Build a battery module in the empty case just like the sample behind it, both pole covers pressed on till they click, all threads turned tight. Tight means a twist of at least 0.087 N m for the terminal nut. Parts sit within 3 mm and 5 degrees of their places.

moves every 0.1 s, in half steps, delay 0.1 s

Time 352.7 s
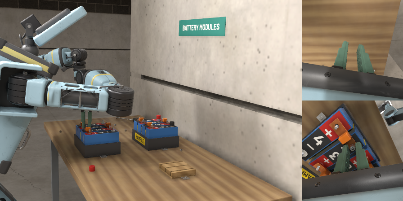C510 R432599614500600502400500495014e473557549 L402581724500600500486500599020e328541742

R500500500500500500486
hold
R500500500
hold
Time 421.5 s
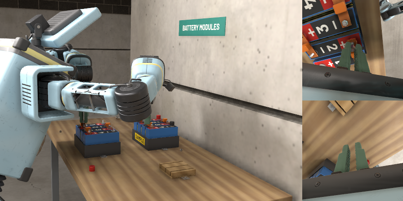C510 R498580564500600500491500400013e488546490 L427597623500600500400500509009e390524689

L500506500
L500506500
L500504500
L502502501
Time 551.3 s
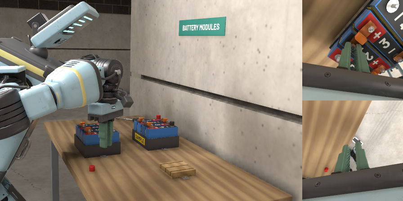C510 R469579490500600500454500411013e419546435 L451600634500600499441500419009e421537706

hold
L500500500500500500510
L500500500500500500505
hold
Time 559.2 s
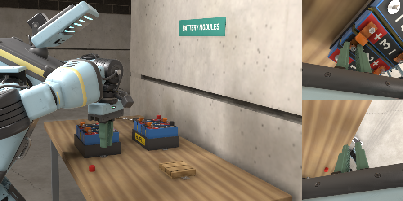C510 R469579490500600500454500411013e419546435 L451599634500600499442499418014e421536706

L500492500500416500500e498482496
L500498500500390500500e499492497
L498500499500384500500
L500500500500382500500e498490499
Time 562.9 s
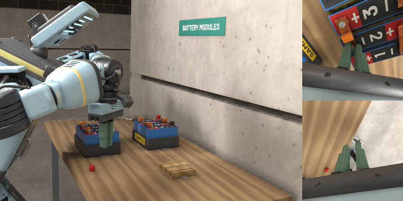C510 R469579490500600500454500411013e419546435 L451600634500600499403500526009e420524703

L502500501501618498500e501508503
L502500501500618500500
L502500501500620500500e501508503
L502500501498618499500
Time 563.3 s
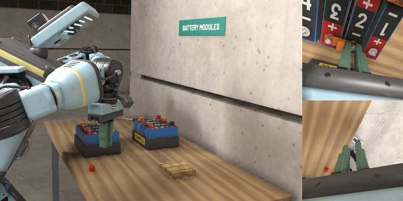C510 R469580490500600500454500411013e419546435 L451600634500600499460501592009e421527703

L502500501499618497500e499506502
L502500501499618497500
L502500501500618500500e502506501
L502500501500618500500
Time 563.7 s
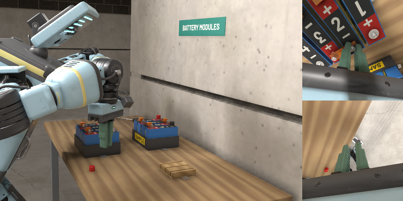C510 R469580490500600500454500411013e419546435 L451600634500600499546501589009e421528704

L500500500498618499500e498504503
L502500501498618499500
L502500501500620500500e501502498
L502500501500618500500
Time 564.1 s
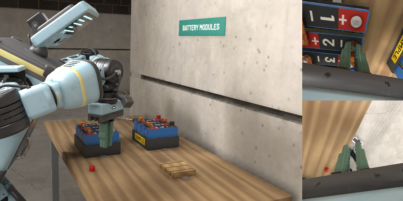C510 R469580490500600500454500411013e419545435 L451600634500600499598500520009e421530705

L502500501500618500500e500506504
L502500501498618499500
L502500501500620500500e501504503
L502500501501618498500
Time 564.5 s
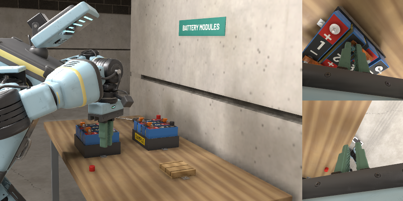C510 R469579490500600500454500411013e419546435 L451600634500600498577499436009e421531705

L502500501501618498500e501500498
L502500501500618500500
L502500501500620500500
L502500501500618500500e502506501
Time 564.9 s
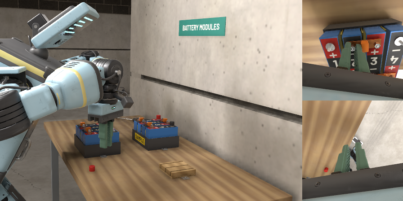C510 R469580490500600500454500411013e419546435 L451600634500600499499499400009e421532705

L502500501500582500500
L502500501500536500500
hold
hold
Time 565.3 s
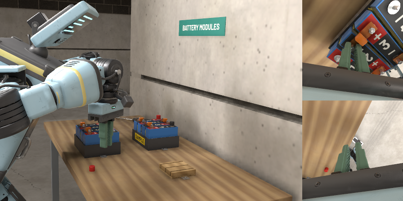C510 R469579490500600500454500411013e419545435 L451600634500600499442499418009e421534705

L502500501501498498510
L502500501501498498505
L500500500500500500500
L498490499
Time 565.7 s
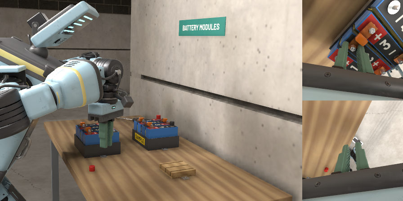C510 R469579490500600500454500411013e419545435 L451600634500600499442500418014e421534705

L498478499500498500500
L500480500500464500500e495484501
L500490500500416500500e497482498
L500498500500388500500e500492496
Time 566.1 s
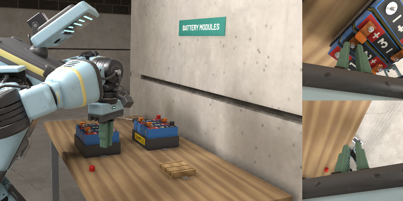C510 R469579490500600500454500411013e419545435 L451597634500600499451499413014e421532705

L500500500500384500500
L500502500499382502500e498492499
L500500500499382502500
L500500500500380500500
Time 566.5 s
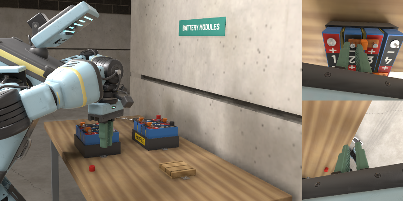C510 R469579490500600500454500411013e419546435 L451597634500600499534499406014e420530705

L500500500500382500500e498488496
L500500500500382500500
L500498500500380500500
L500498500500380500500e499490497
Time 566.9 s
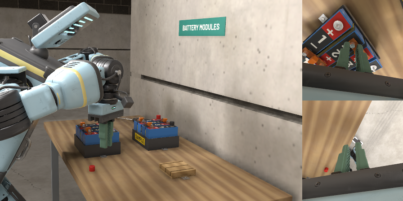C510 R469580490500600500454500411013e419546435 L451597634500600499594499467014e420528704

L500500500500382500500
L500502500500382500500e498490499
L500502500499382502500
L500498500500382500500e500486493
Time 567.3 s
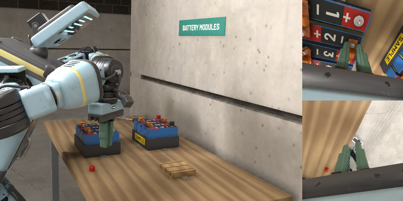C510 R469580490500600500454500411013e419546435 L451597634500600499585500553014e420526704

L500500500500380500500
L500500500500380500500
L500500500499382502500e499486495
L500500500502382501500
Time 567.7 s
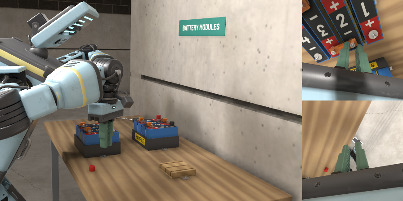C510 R469579490500600500454500411013e419546435 L451597634501600499511501599014e419524704

L500500500502382501500
L500500500500382500500e498486496
L500500500500382500500
L500500500500382500500
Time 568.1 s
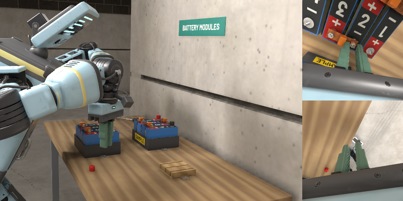C510 R469579490500600500454500411013e419546435 L451597634500600499430501571014e419521702

L500500500500382500500e499488495
L500510500500416500500
L500522500500466500500
L500522500
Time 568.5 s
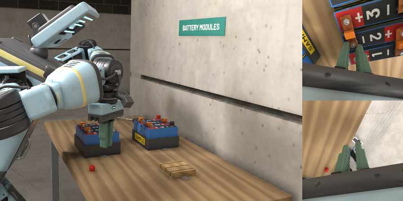C510 R469580490500600500454500411013e419546435 L451597634501600499400501500014e419519701

L500510500500500500500
hold
hold
L500500500500500500486
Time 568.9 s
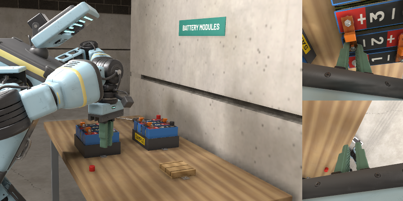C510 R469579490500600500454500411013e419546435 L451600634501600499400500497014e420520701

hold
hold
hold
L500500500500516500500
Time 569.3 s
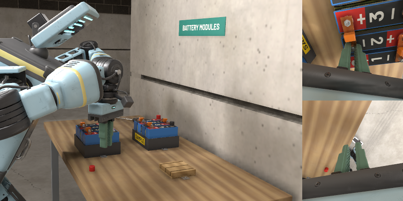C510 R469579490500600500454500411013e419546435 L451600634500600499400500497009e420520701

L500500500500560500500e502522508
L500500500500600500500
L500500500500616500500
L500500500500616500500
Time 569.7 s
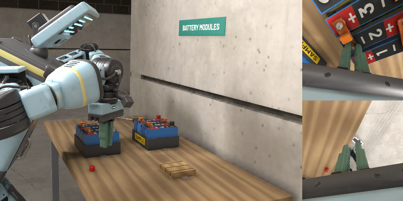C510 R469579490500600500454500411013e419546435 L451600634500600499407500538009e421523702

L500500500500618500500e500508504
L500500500500618500500
L500500500500618500500e501508503
L500500500498618499500
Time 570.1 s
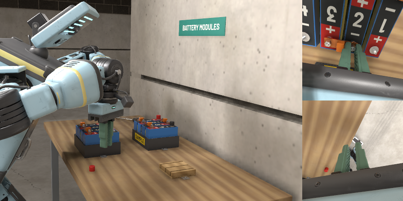C510 R469579490500600500454500411013e419546435 L451600634500600499471501596009e421526703

L500500500498620499500e497506505
L500500500500620500500
L500500500500618500500e502506501
L500500500500618500500
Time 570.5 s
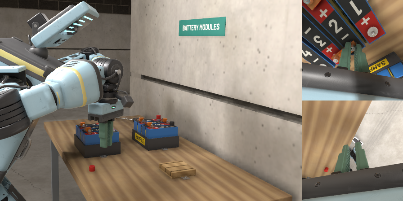C510 R469579490500600500454500411013e419546435 L451600634500600499556501583009e421528704

L502500501498618499500e499506502
L502500501500618500500
L502500501500618500500e500502500
L502500501500618500500
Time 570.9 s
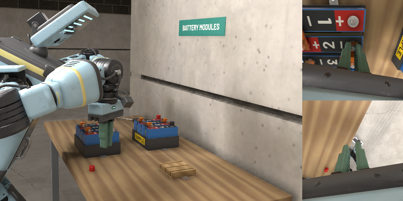C510 R469579490500600500454500411013e419545435 L451600634500600499600500509009e421530704

L502500501498618499500
L502500501498620499500e499504502
L502500501500620500500
L502500501501618498500
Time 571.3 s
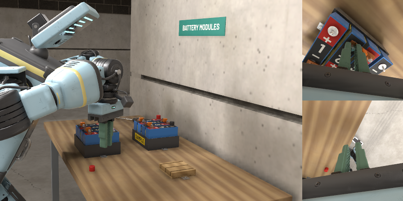C510 R469579490500600500454500411013e419546435 L451600634500600498569499428009e421531705

L502500501500618500500e502506501
L502500501500620500500
L502500501500620500500e501498498
L502500501500604500500
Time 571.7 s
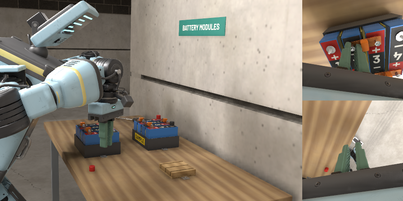C510 R469579490500600500454500411013e419545435 L451601634500600499487499401009e421533705

L502500501501558498500
L502500501500518500500
L502500501500502500500
hold
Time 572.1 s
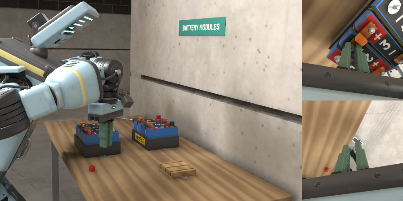C510 R469579490500600500454500411013e419546435 L451601634500600499442499418009e421533705

L502500501500500500510
L502500501500500500505
hold
hold
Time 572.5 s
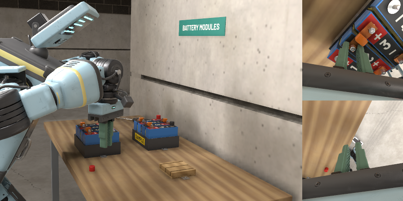C510 R469579490500600500454500411013e419546435 L451601634500600499442499419017e421533705

L498496499
L498482499
L500474500500484500500
L500482500500440500500
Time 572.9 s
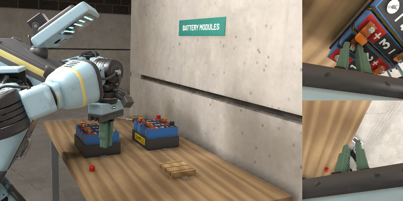C510 R469579490500600500454500411013e419546435 L451599634500600499442499419014e421532705

L500494500500400500500e497486498
L500500500500384500500
L500500500500382500500
L500500500500382500500e498488499
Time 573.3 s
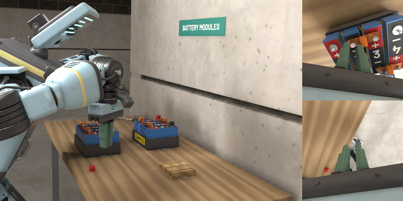C510 R469580490500600500454500411013e419546435 L451597634500600499501499400014e420530705

L500502500499382502500
L500500500500382500500
L500502500500382500500e499492497
L500500500500380500500
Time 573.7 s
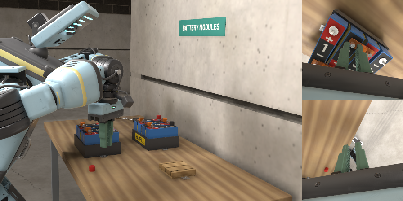C510 R469579490500600500454500411013e419546435 L451597634500600499578499438014e420528705

L500500500500380500500e498490499
L500500500500380500500
L500498500500382500500e499486495
L500500500499382502500
